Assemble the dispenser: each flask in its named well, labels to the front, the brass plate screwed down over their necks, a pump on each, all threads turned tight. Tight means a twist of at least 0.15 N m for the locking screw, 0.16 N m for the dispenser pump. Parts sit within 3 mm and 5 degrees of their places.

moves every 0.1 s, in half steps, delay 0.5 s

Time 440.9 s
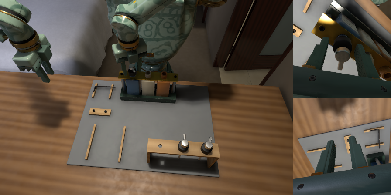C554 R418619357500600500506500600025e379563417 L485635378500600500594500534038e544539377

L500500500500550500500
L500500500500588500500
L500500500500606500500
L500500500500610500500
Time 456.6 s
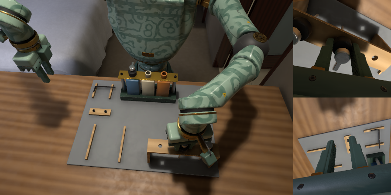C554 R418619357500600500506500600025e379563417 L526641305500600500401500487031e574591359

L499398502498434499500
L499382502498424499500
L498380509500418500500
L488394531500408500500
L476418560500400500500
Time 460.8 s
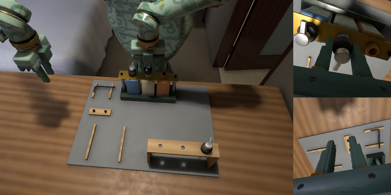C554 R418619357500600500506500600025e379563417 L500633376500600500600500501031e564544371

hold
hold
hold
hold
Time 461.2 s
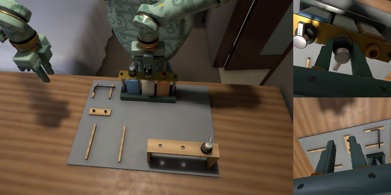C554 R418619357500600500506500600025e379563417 L500634377500600500600500501031e563544370

hold
hold
hold
L500500500
L500500497
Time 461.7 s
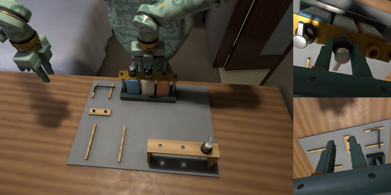C554 R418619357500600500506500600025e379563417 L500634377500600500600500501031e564545370

hold
L501500498
L501502498
hold
L500502500
hold
L500502503
hold
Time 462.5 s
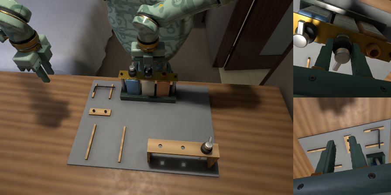C554 R418619357500600500506500600025e379563417 L500635376500600500600500501031e564545370

hold
hold
hold
L500500500
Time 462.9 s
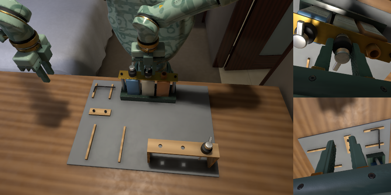C554 R418619357500600500506500600025e379563417 L500635376500600500600500501031e564545370

L500502500
L500504503
hold
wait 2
L502502501500528500500
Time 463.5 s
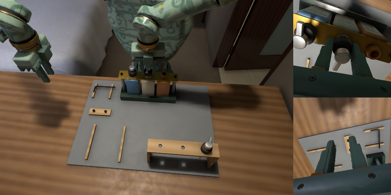C554 R418619357500600500506500600025e379563417 L500635376500600500600500501031e563545370

L502502501500572500500
L502500501500600500500
L502500501500610500500
L502500501500612500500
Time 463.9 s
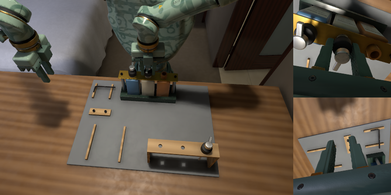C554 R418619357500600500506500600025e379563417 L500635376500600500600500501031e563545370

L502500501500610500500
L503500500500610500500
L503502500500610500500
L503502500498610499500
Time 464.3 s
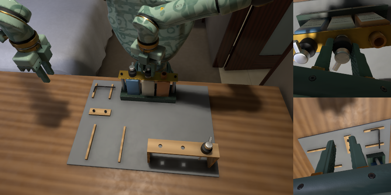C554 R418619357500600500506500600025e379563417 L500635376500600500591500460031e566550367

L503502500498610499500
L504500498498610499500
L502500497498610499500
L502500497497610500500
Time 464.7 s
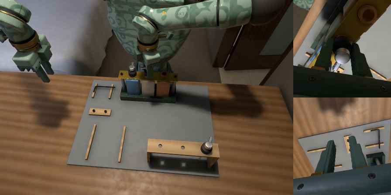C554 R418619357500600500506500600025e379563417 L500636377500600500534501406031e569560363

L502500497497610500500
L502502497497610500500
L502500497497610500500
L501500496497610500500
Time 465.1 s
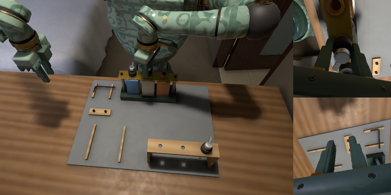C554 R418619357500600500506500600025e379563417 L500636377500600501447501415031e570569360

L501500496499610502500
L501500496499608502500
L501500496497608500500
L500500497497610500500
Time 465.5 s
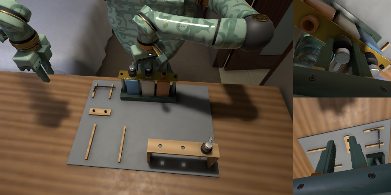C554 R418619357500600500506500600025e379563417 L500636377500600501402500480031e570578359

L500500497497610500500
L500500497499610502500
L500500497499610502500
L500500497499610502500
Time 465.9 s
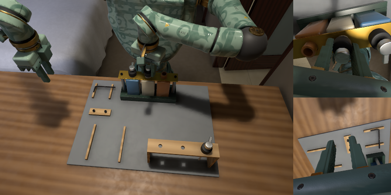C554 R418619357500600500506500600025e379563417 L501636377500600501417500556031e570587358

L500500497499610502500
L498500499497610500500
L498500499497610500500
L500500500499582502500
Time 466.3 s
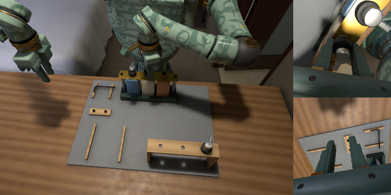C554 R418619357500600500506500600025e379563417 L501636377500600501483500599031e569595358

L500500500500540500500
hold
hold
L500500500500500500516
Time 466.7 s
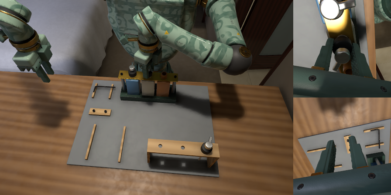C554 R418619357500600500506500600025e379563417 L501636376500600500551500586031e568603359

hold
hold
hold
L500498503
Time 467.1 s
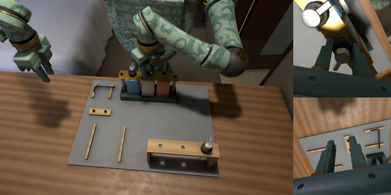C554 R418619357500600500506500600025e379563417 L500636376500600500579500561031e566606360

L500486503500496500500
L500468500499490502500
L500458500499480502500
L502456501500468500500
L502458501500454500500
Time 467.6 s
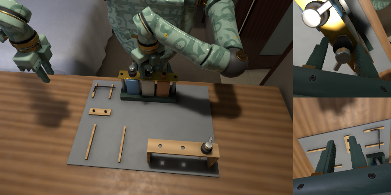C554 R418619357500600500506500600025e379563417 L500636376500600500579500561047e566606360

L500462500500442500500
L500474500500424500500
L500488500500404500500e510454500
L500498503502392501500
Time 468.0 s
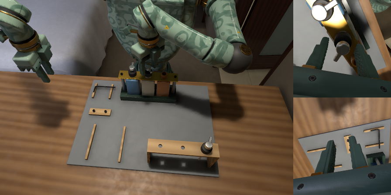C554 R418619357500600500506500600025e379563417 L500630376500600500573501569047e567601359

L500500503502388501500
L500498500500388500500
L500498500500388500500
L500498500500388500500
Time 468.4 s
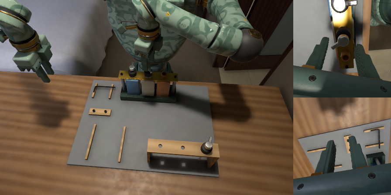C554 R418619357500600500506500600025e379563417 L500623376500600499532501595047e568588358

L502498501500388500500
L502498501500388500500
L500498503500388500500
L499498502500388500500
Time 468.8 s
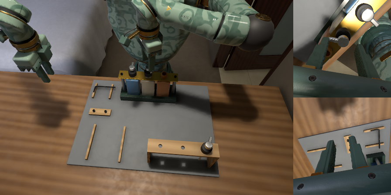C554 R418619357500600500506500600025e379563417 L500623376500600500452500588047e570578359

L499498502500388500500
L502498501500388500500
L502500501500388500500
L500500503500388500500
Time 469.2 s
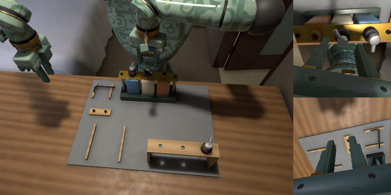C554 R418619357500600500506500600025e379563417 L501623376501600500403501524047e571566361

L499498502500388500500
L500498500500388500500
L502498501500388500500
L500498503500388500500
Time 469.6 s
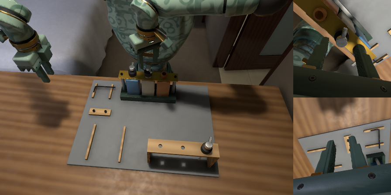C554 R418619357500600500506500600025e379563417 L501623376501600500416501445047e570555365

L500498503500388500500
L500498500499388502500e484462531
L500500500499388502500e492480517
L502500501502388501500e498494506
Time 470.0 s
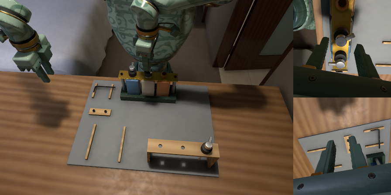C554 R418619357500600500506500600025e379563417 L500623376501600500484500401047e568545370

L502500501502388501500e500498503
L500514500500390500500e492498501
L499538502500396500500e480508493
L500552503500410500500e475510490
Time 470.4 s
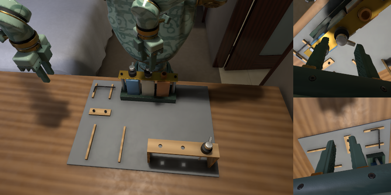C554 R418619357500600500506500600025e379563417 L500623376500600500561500421047e565536377

L502550501500424500500e479514489
L502536501500448500500e485512491
L500522503500476500460e490508493
L499510502500496500460e494502498
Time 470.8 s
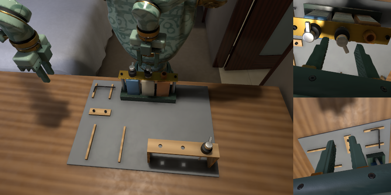C554 R418619357500600500506500600025e379563417 L500625376500600500600500490047e564534378

L499504502499502502469
hold
hold
L499504502500500500500
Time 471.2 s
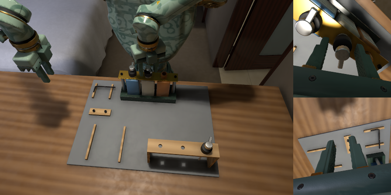C554 R418619357500600500506500600025e379563417 L501635376500600500593500537041e559537376

hold
hold
L500502500502512501500
L500502500502550501500
L499500502500588500500
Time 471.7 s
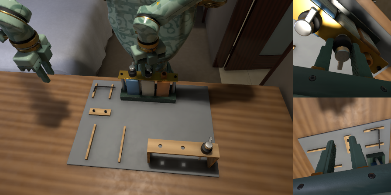C554 R418619357500600500506500600025e379563417 L501635376500600500593500537031e559537376

L499500502500608500500
L500498500500612500500
L502500501500610500500
L502500501500610500500
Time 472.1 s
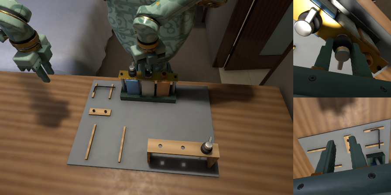C554 R418619357500600500506500600025e379563417 L501635376500600500594500535031e559538375

L502500501500610500500
L503500500500608500500
L503500500500608500500
L503502500500608500500
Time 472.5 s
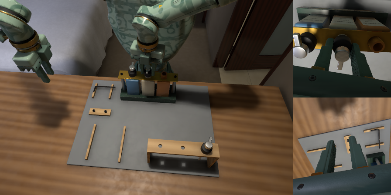C554 R418619357500600500506500600025e379563417 L500635376500600500594500466031e564546369

L503502500500610500500
L503500500497610500500
L504500498497610500500
L502500497498608499500
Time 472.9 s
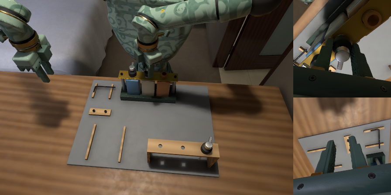C554 R418619357500600500506500600025e379563417 L500635377500600500541500409031e567556364

L502500497498608499500
L502500497499610502500
L502500497499610502500
L502502497497608500500
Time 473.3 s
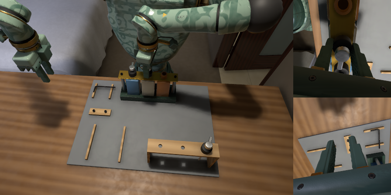C554 R418619357500600500506500600025e379563417 L500635377500600501463501407031e569566361

L502500497497608500500
L501500496497610500500
L501500496499610502500
L501500496499610502500
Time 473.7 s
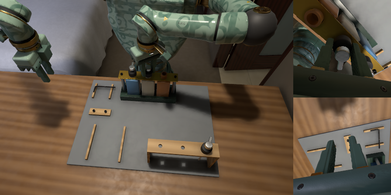C554 R418619357500600500506500600025e379563417 L500635377500600501408501462031e570575359

L500500497497608500500
L500500497497608500500
L500500497499610502500
L500500497500610500500
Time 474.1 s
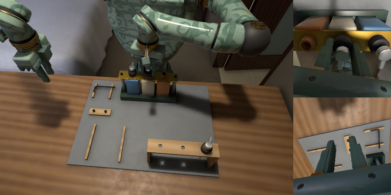C554 R418619357500600500506500600025e379563417 L501636377500600500408500540031e570584358

L498500499498610499500
L498500499499610502500
L498500499499608502500
L500500500499598502500
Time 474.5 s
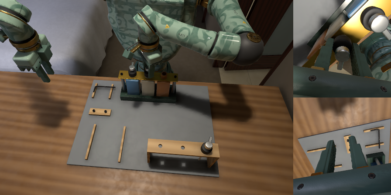C554 R418619357500600500506500600025e379563417 L501636377500600500464500593031e570592358

L500498500500560500500
L500498500500522500500
hold
hold
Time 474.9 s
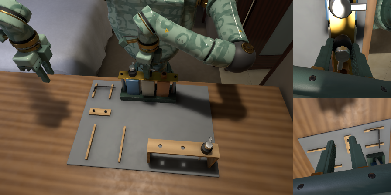C554 R418619357500600500506500600025e379563417 L501636376500600500543500590031e568600359

L500500500500500500515
hold
hold
hold
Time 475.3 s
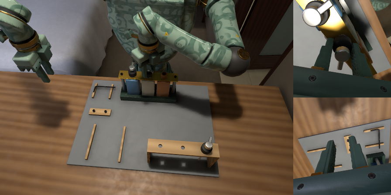C554 R418619357500600500506500600025e379563417 L501636376500600501579500562031e567605360

L500496503500498500500
L500482503500492500500
L499468502497480500500
L500460500497460500500
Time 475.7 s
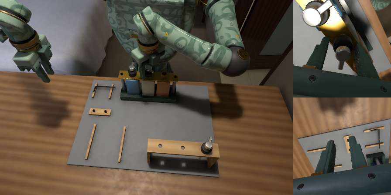C554 R418619357500600500506500600025e379563417 L501636376500600501579500561046e567605360

L500458500500440500500
L502460501502418501500
L502466501502402501500
L500480500500392500500e509440502
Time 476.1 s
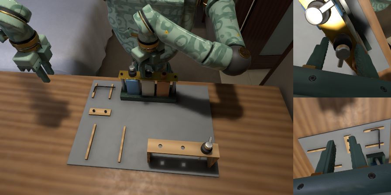C554 R418619357500600500506500600025e379563417 L500633376500600500576500565046e567603359

L500492500500388500500
L499498502500388500500
L500498503502388501500
L502498501502388501500
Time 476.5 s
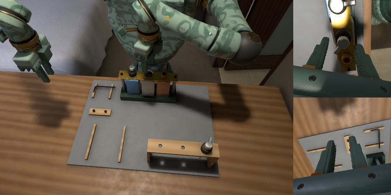C554 R418619357500600500506500600025e379563417 L501625376500600500536500593046e568590358

L500498500500388500500
L500498500500386500500
L499500502500386500500
L502500501500388500500
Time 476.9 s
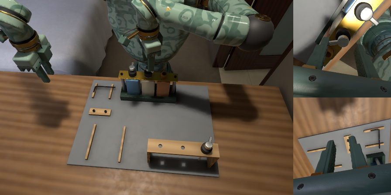C554 R418619357500600500506500600025e379563417 L500624376500600500466501594046e570578359

L502498501500388500500
L500498503500388500500
L500498503500388500500
L499498502500386500500
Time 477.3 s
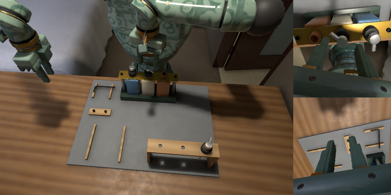C554 R418619357500600500506500600025e379563417 L500624376500600500408500539046e571567361

L500498500500386500500
L502498501500388500500
L500498503502388501500
L499498502502388501500
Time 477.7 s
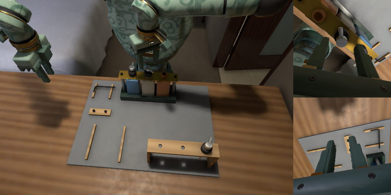C554 R418619357500600500506500600025e379563417 L501624376500600500414500449046e571556365

L500500500500388500500
L502500501500386500500e481460531
L500498503500386500500e490476520
L500498500500388500500e497492508
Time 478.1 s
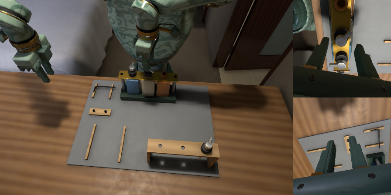C554 R418619357500600500506500600025e379563417 L501624376500600500480500402046e568545370

L500500500500388500500e499500502
L502500501500386500500e500500500
L500504503500394500500e500502497
L500526503500426500500e494512488
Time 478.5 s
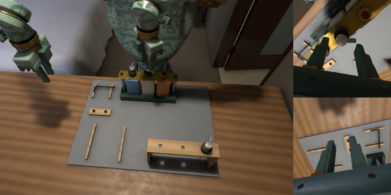C554 R418619357500600500506500600025e379563417 L500624376500600500550500413046e565536377

L500548500502460501500
L500552500500478500500
L502544501500486500500
L500528503499492502500
